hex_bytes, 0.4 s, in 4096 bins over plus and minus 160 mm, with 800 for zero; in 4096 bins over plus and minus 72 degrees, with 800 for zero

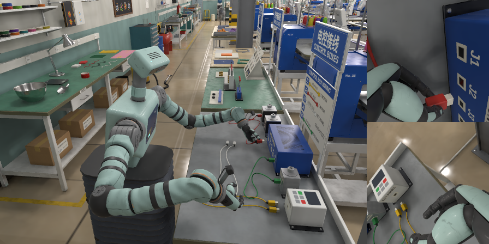R 160 590 723, 41 25 88, 45 78 -43, 17, tips 13 19 104, 13 60 105, 5 37 62. L 392 748 1344, 48 5 -87, -5 -100 -8, 4, tips 14 -28 104, 14 -51 105, 6 -37 53. Base. Camera 815, -1 42 91, 100 3 0

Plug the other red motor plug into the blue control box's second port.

800800800800800800CB38008008008008008008008008008BE7478797EC860766FFF800800800800800800800800800800800800
